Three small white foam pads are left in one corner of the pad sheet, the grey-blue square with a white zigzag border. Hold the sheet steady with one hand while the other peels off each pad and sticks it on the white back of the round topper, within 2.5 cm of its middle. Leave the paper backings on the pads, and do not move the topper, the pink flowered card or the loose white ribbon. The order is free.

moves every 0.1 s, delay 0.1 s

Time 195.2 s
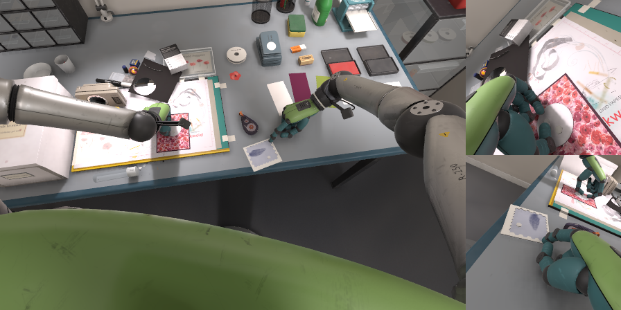C566 R539674340486594468402483491000t532578594i529610621m506540564r490538559l478537555e574584296 L441671349500600503504503400005t517468607i518439608m506456574r490460566l478461559e377570306

hold
hold
hold
Ri497492503
hold
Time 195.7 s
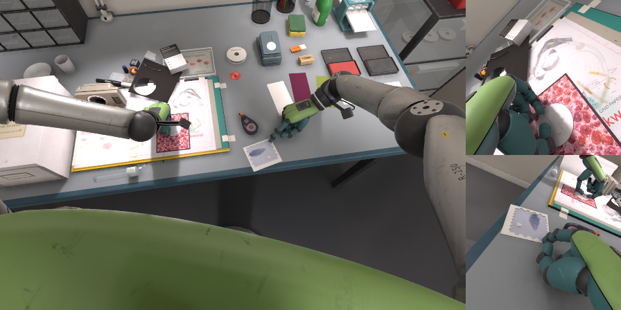C566 R539674340486594468402483491000t532578594i529610621m506540564r490538559l478537555e574584296 L441671349500600503504503400005t517468607i518439608m506456574r490460566l478461559e377570306

hold
hold
hold
hold
Ri497492502
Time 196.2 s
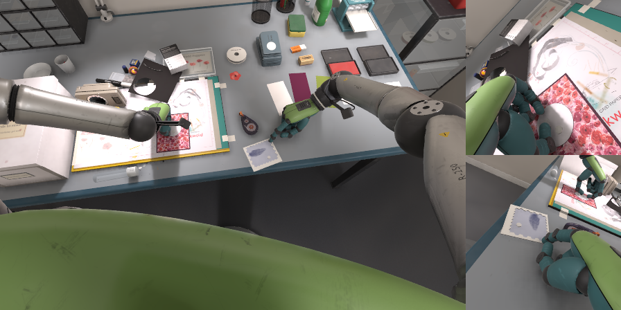C566 R539674340486594468402482491000t532578594i529610621m506540564r490538559l478537555e574584296 L441671349500600503504503400005t517468607i518439608m506456574r490460566l478461559e377570306

hold
hold
hold
Ri497492503
hold
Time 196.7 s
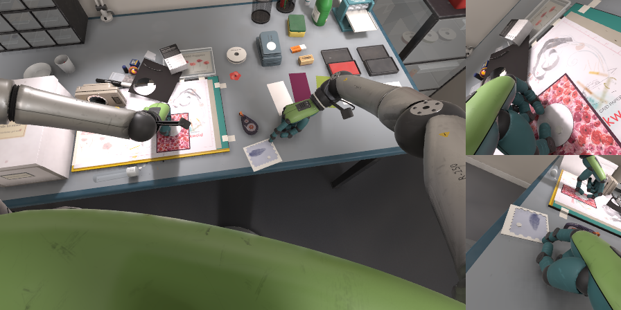C566 R539674340486594468402483491000t532578594i529610621m506540564r490538559l478537555e574584296 L441671349500600503504503400005t517468607i518439608m506456574r490460566l478461559e377570306

hold
hold
hold
hold
hold
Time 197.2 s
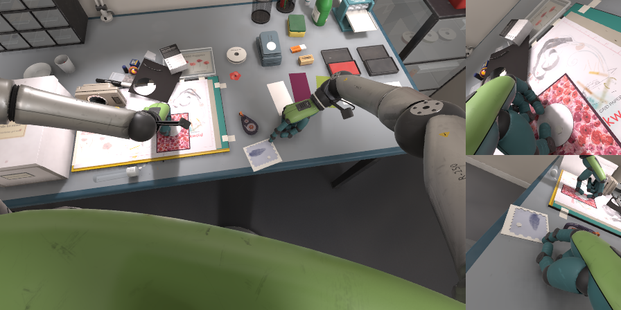C566 R539674340486594468402483491000t532578594i529610621m506540564r490538559l478537555e574584296 L441671349500600503504503400005t517468607i518439608m506456574r490460566l478461559e377570306

L500500499
L500498499
L500496500
L501496504
L500498507
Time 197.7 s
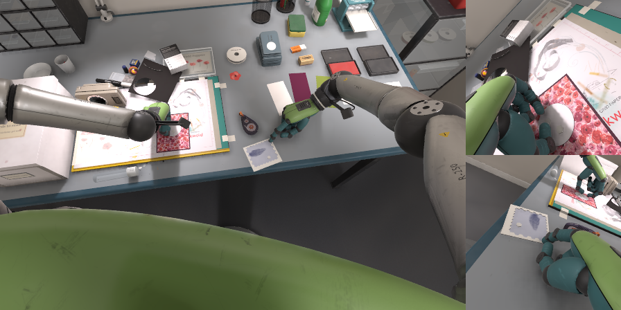C566 R539674340486594468402483491000t532578594i529610621m506540564r490538559l478537555e574584296 L441670349500600503504503400005t517468607i518439608m506456574r490460566l478461559e377569306

L500500507
L500501505
L501502503
L501503501
L500503500
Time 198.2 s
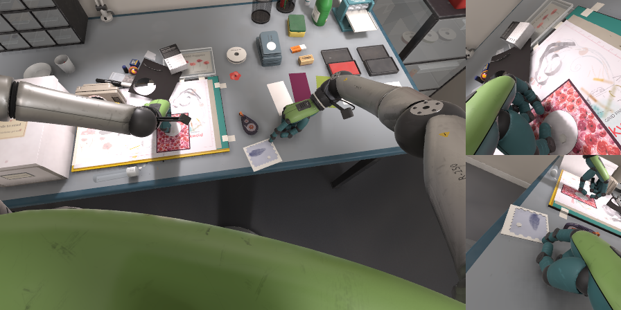C566 R539674340486594468402483491000t532578594i529610621m506540564r490538559l478537555e574584296 L441670352500600503504503400005t517468607i518439608m506456574r490460566l478461559e377569307

L500502500
L500502500
hold
Lt501500500
hold
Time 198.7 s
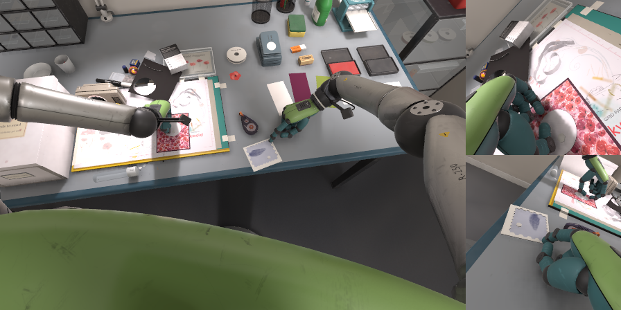C566 R539674340486594468402483491000t532578594i529610621m506540564r490538559l478537555e574584296 L441671352500600503504503400005t517467607i518439608m506456574r490460566l478461559e377570307

Ri497491503 Lt501500500
hold
hold
hold
hold
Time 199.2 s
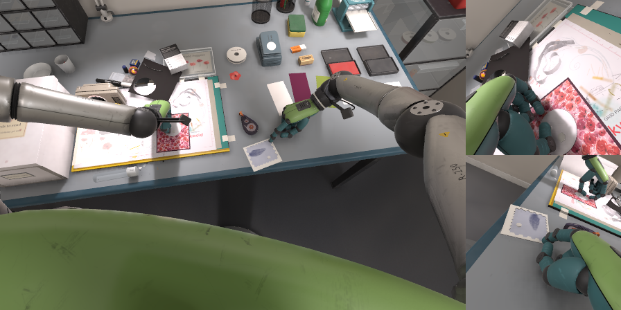C566 R539674340486594468402483491000t532578594i529610621m506540564r490538559l478537555e574584296 L441671352500600503504503400005t518467606i518439608m506456574r490460566l478461559e377570307

hold
hold
hold
L500502500
hold
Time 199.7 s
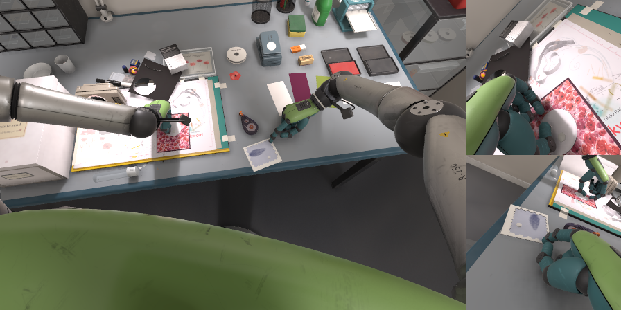C566 R539674340486594468402483491000t532578594i529610621m506540564r490538559l478537555e574584296 L441671352500600503504503400005t518467606i518439608m506456574r490460566l478461559e377570307

hold
L500501501
hold
hold
Ri497492503
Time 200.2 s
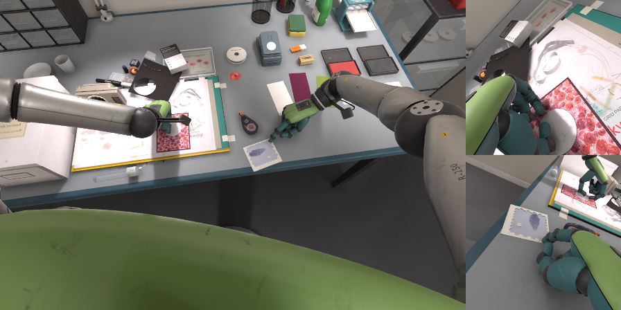C566 R539674340486594468402483491000t532578594i529610621m506540564r490538559l478537555e574584296 L441671352500600503504503400005t518467606i518439608m506456574r490460566l478461559e377570307

hold
hold
hold
Lt500501501
hold
